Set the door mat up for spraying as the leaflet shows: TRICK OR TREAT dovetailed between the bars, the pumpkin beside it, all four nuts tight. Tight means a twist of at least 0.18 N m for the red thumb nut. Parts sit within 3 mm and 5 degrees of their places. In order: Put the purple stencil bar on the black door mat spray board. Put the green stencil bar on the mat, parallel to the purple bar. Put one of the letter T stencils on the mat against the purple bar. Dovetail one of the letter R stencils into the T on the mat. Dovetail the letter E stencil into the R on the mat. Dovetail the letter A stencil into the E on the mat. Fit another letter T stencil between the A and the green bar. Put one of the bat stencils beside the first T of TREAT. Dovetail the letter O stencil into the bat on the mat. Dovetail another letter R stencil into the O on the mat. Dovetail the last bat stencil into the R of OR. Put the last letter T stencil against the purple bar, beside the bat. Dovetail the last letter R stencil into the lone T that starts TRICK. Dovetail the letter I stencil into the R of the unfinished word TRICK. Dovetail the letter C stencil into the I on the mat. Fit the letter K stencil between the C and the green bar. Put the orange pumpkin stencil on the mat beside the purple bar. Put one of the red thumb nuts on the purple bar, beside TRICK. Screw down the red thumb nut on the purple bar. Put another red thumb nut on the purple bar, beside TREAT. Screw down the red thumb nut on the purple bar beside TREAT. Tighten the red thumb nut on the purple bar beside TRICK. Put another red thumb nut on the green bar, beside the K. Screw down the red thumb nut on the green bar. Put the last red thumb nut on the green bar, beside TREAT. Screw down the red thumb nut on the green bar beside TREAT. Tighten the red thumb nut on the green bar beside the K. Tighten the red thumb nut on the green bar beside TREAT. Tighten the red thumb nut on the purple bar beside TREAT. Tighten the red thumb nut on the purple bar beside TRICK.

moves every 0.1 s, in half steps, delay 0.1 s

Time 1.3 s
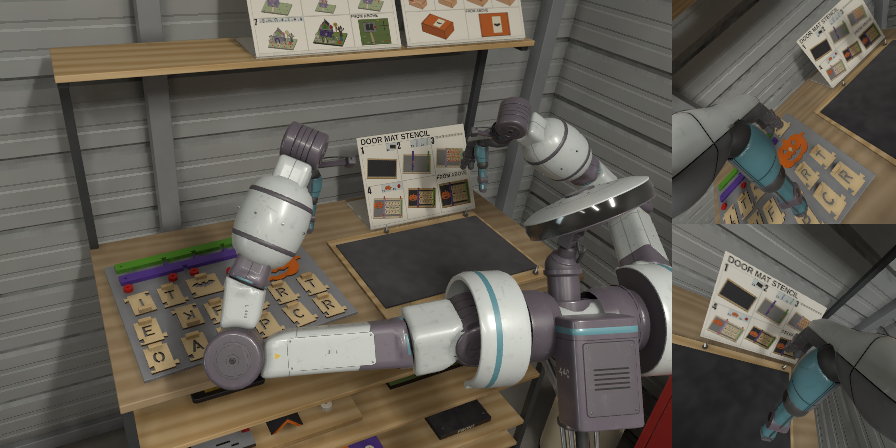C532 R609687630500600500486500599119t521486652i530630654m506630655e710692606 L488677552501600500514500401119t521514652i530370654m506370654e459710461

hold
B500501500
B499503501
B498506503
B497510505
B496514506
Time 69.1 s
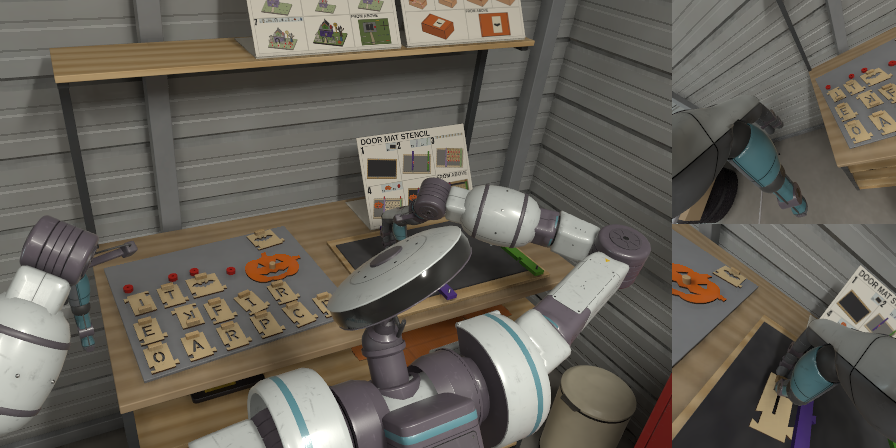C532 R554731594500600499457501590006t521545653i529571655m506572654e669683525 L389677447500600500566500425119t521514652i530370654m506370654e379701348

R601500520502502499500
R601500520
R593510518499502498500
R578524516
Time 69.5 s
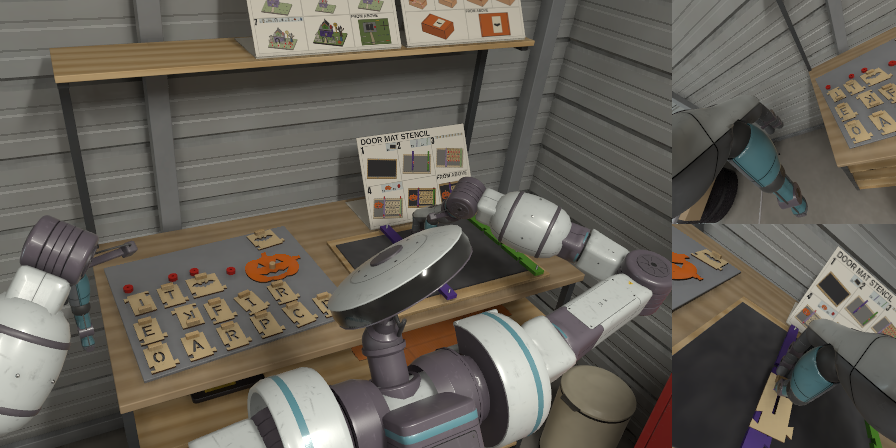C532 R576731598500600500458500591006t521545653i529571655m506572654e681691512 L389677447500600500566500425119t521514652i530370654m506370654e379701347

R554536512500502500500
R525536506500502500500
R505526501
R500512500
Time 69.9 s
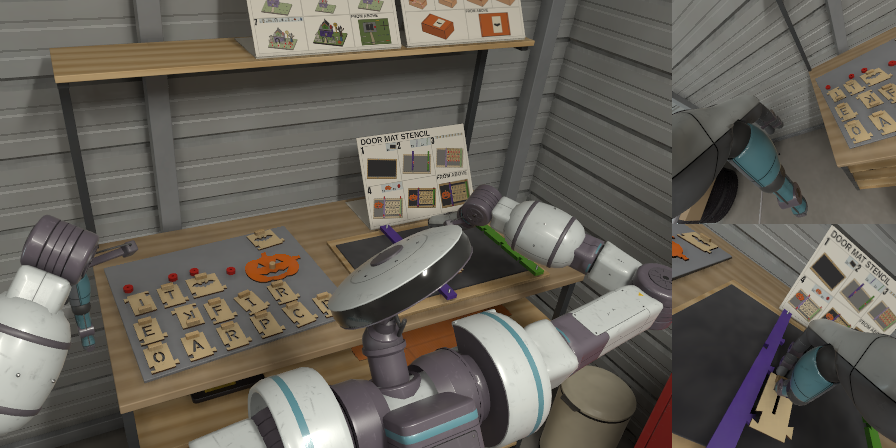C532 R586738600500600499459501591006t521545653i529571655m506572654e686695505 L389677447500600500566500425119t521514652i530370654m506370654e379700347

hold
hold
hold
R499502498
R499504494501498502500
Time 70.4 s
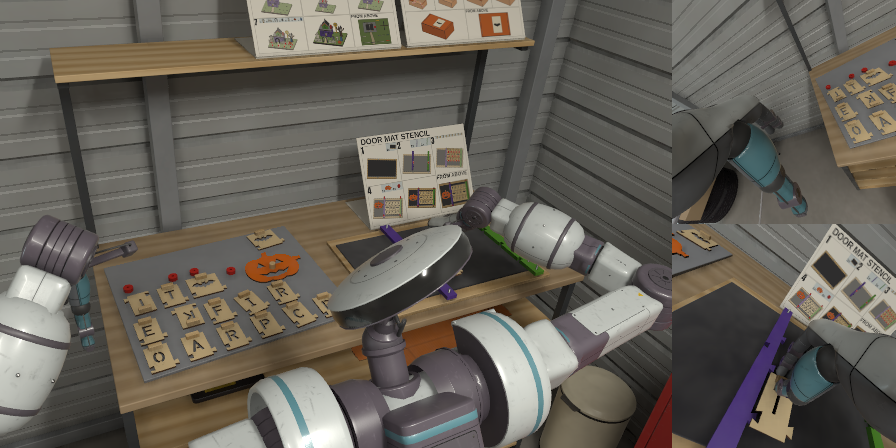C532 R586739600500600499459501591006t521545653i529571655m506572654e686695505 L389677447500600500566500425119t521514652i530370654m506370654e379700347

R499506494
R501508497
R500510500
R500512500
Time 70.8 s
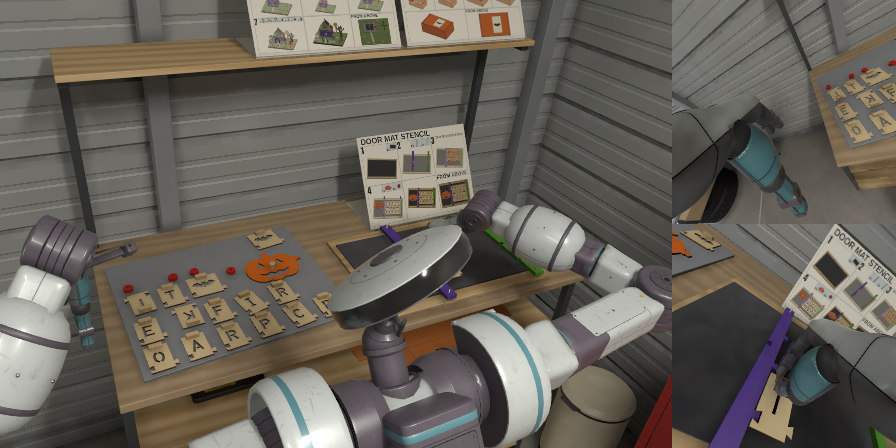C532 R586741599500600500458500591006t521545653i529571655m506572654e687695504 L389677447500600500566500425119t521514652i530370654m506370654e379700347

R500512500
R500510500501500502500
R500506500
R499506498
